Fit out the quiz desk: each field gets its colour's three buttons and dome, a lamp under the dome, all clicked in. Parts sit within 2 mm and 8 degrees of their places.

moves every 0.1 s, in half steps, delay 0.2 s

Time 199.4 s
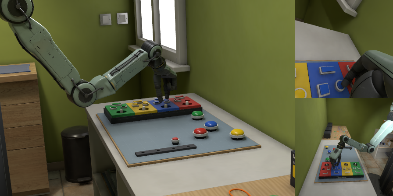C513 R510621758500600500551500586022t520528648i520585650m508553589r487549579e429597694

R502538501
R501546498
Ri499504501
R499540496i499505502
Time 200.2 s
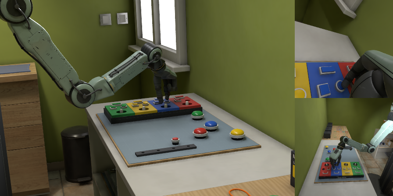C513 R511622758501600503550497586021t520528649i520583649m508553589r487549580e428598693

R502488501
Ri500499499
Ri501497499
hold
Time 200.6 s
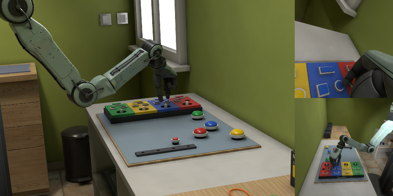C513 R511620758500600500551500586024t520528648i519588651m508553589r487549580e429597694

R501500498t500498500i500501500
R501492490t500494500i500505500
R501484475t500491500i499508500
R501484446500502500500t500491500i500508500
R502492418500506500500i500505500
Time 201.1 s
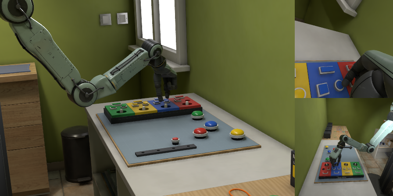C513 R511619757500600500551500586026t519525649i520587650m508553589r487549580e429597694

R505496400500512500500
R507498392500518500500
R507500392499522502500
R506502391498524501500
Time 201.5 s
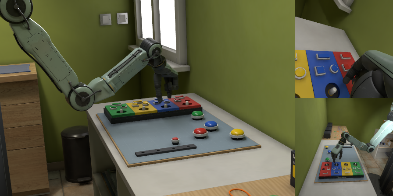C513 R511617741500600500555500584038t519517649i520595650m508553589r487549580e427600687

R506502391498526501500
R506500390498528501500
R506500390498528499500
R507500392498530499500
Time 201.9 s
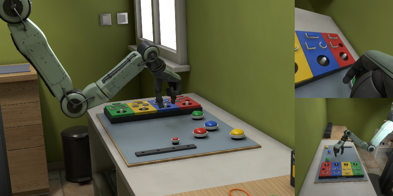C513 R513617717500600500569500572039t519516649i520595650m508553589r487549580e423603678

R506502391498530499500
R506500391500528500500
R508500390499526502500
R508500390498524501500
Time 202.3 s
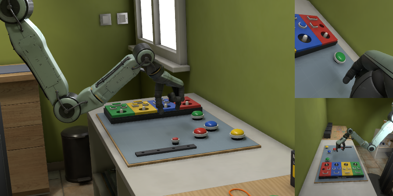C513 R514617692500600500583500555039t519516649i520595650m508553589r487549580e418605670

R507502392498522499500
R504506395498518499500
R504516410498512501500
R506526427
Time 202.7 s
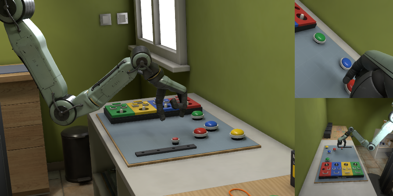C513 R515617668500600501592500539039t519516649i520595650m508553589r487549580e418605663

R504528455498502499500
R501524482
R499514498
hold
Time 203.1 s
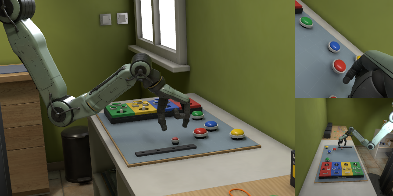C513 R516622652499600500594500534039t519516649i520595650m508553589r487549580e417605659

hold
hold
R502508499t500504500i500498500
R502518499t500507500i500495500
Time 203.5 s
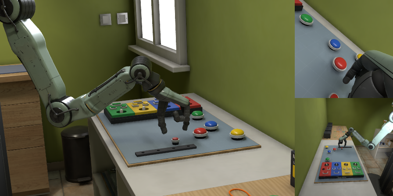C513 R516624652500600500594500533039t519516649i520595650m508553589r487549580e416605659

R501526498
R500530500t500504500i500495500
R502526501t500503500i500495500
R502522501t500503500i500495500
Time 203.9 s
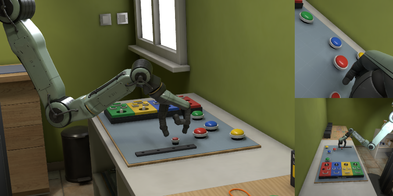C513 R516627651500600500594500533031t519522649i520591650m508553589r487549580e415606659

R500518500t500503500i500495500
R500512500t500504500i500495500
R500506500t500504500i500495500
Rt500504500i500494500
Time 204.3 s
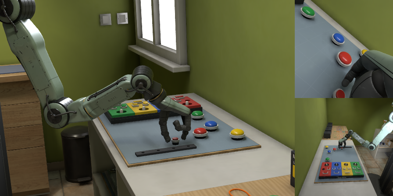C513 R517632651500600500594500533025t519526649i520585650m508553589r487549580e413606660

Rt500504500i501494500
Rt500504500i501494500
Rt500504500i501494500
Rt500502499i500497499
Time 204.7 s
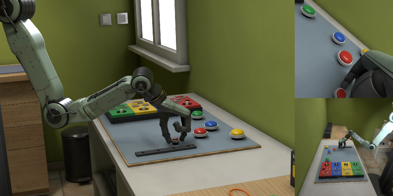C513 R517633651500600500594500533016t519530649i520578650m508553589r487549580e413607660

Rt501506499i501493498m500500498r500500498
Rt501511497i501489496m500499496r500500496
R498498499t501513497i502489497
R500486500t501514497i502488497m500500496r500500497
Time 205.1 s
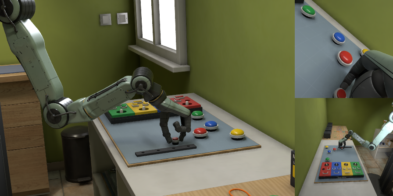C513 R517633651500600500594500533014t519531649i521576650m508553589r487549579e413607660

R501472504m500500496r500500497
R504452522500498500500m500500496r500500497
R508438544500496500500t502512497m500500496r500501497
R513444572500492500500m500500496r500501497
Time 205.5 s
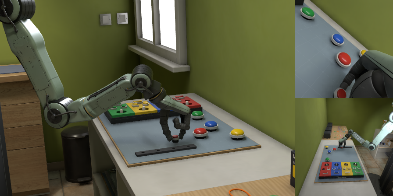C513 R517630652500600500594500533012t519533648i521575650m508553584r487549574e414606660

R518462592502488501500
R519478601502484501500m500501497r500501497
R518492605500482500500
R518498605500480500500
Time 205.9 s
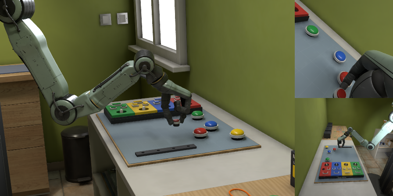C513 R519619666500600500592500539012t519533648i521575650m509552579r487550571e420604663

R518498605502478501500m500501499r500501499
R518500605502478499500
R520500605502478499500
R518500605502476501500
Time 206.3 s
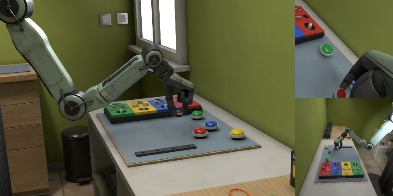C513 R523618690499600499585501552013t519533648i521575650m509554577r487551568e426602670

R520498605501476498500
R520500605501476498500
R518500605502476501500
R518500605502476499500
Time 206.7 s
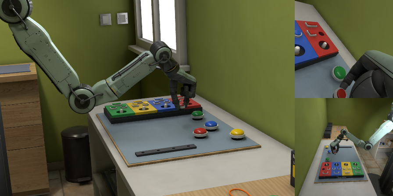C513 R528617713500600499575501567013t519533648i521575650m509554576r487551568e432598678

R518500605502478499500
R518500605502480499500
R520498605502482499500
R521498603502486499500
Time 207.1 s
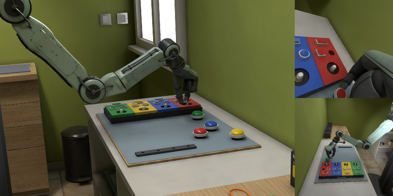C513 R532618736499600500561501579013t519533648i521575650m509554576r487551568e440591687

R519500601501488498500
R516504590501492498500
R514506575
R509512548
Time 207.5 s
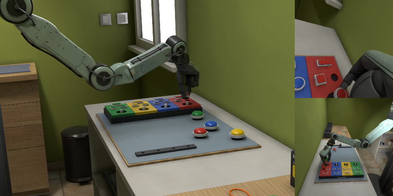C513 R536618759499600500552501586013t519533648i521575650m509554576r487551568e448581699

R506516522
R502512507
hold
hold
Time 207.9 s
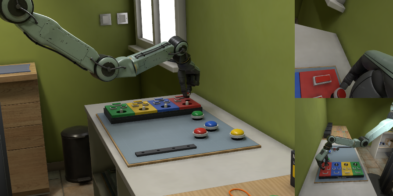C513 R538620771499600500550501586013t519533648i521575650m509554576r487551568e451575705

hold
hold
R502500499
hold
R501498498
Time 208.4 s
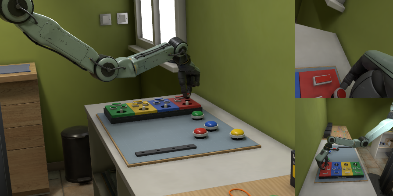C513 R538621772500600500551500586013t519533648i521575650m509554576r487551568e451575705

hold
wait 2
R500504500
R502508499
R502510499
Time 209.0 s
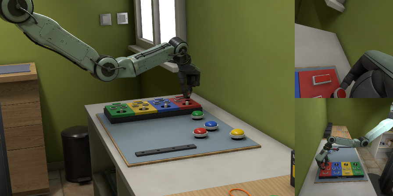C513 R538620771500600500551500586013t519533648i521575650m509554576r487551568e451575705

R500510500
R500510500
R500508500
R500506500
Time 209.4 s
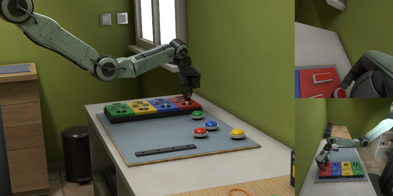C513 R539623771500600500551500586013t519533648i521575650m509554576r487551568e451575705

hold
R500504500
hold
hold
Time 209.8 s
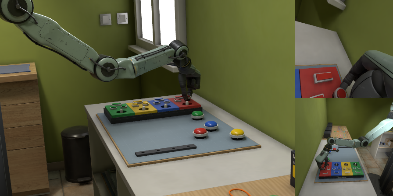C513 R539624771500600500551500586013t520533648i521575650m509554576r487551568e451575705

R501496498
R501488498
R500484500
R500482500
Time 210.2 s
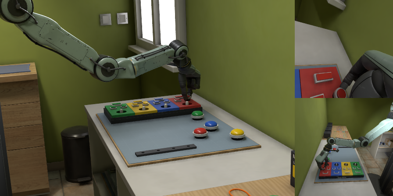C513 R539623771500600500551500586013t520533648i521575650m509554576r487551568e451575705

hold
R500496500
hold
hold
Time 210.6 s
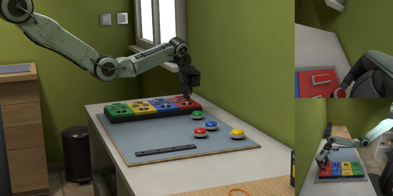C513 R539620771500600500551500586013t520533648i521575650m509554576r487551568e451575705

hold
hold
R499500502
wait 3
R501502498
R501508498
R500510500
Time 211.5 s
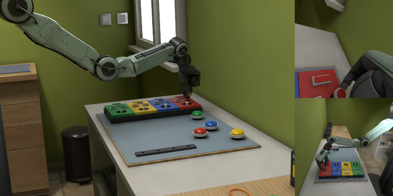C513 R539620772500600500551500586013t520533648i521575650m509554576r487551568e451575705

R498510499
R500508500
R500508500
R500506500
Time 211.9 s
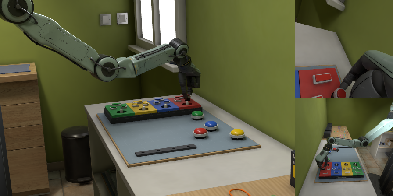C513 R538622771500600500551500586013t520533648i521575650m509554576r487551568e451575705

R500506500
R500504500
hold
hold
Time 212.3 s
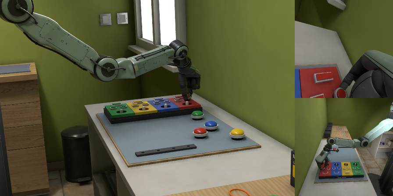C513 R539624771500600500551500586013t520533648i521575650m509554576r487551568e451575705

Rt501506499i501493498
Rt500499500i500499500
R500502500i500501500
hold
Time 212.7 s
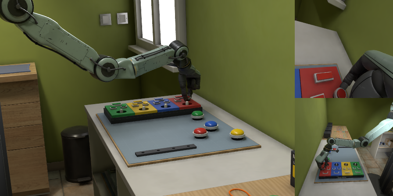C513 R539624771500600500551500586014t520533648i521575650m509554576r487551568e451575705

Rt500500499i500501500
Rt500499500i500501500
Rt500495500i499505500m500500501r500500501
Rt500494500i498509499m500501504r500498505
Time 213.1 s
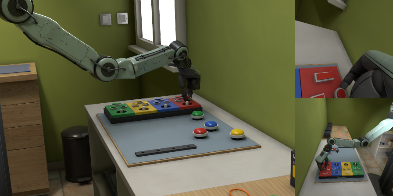C513 R539624772500600500551500586016t520531648i521577650m509554576r487551568e451575705

Rt500497500i499507499m500498509r500499506
Rt500500501i500503500m499498509r500499507
R498498499t500502500m499498508r500499506
R498488499t500502500m500499504r500499505
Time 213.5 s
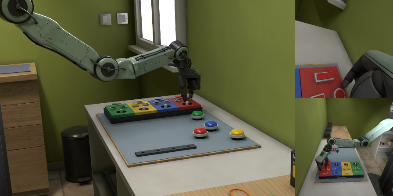C513 R539624772500600500551500586025t519526648i520585650m509554581r487550572e451575705

R499478498m500500503r500499503
R494478486
R487486473
R483494466
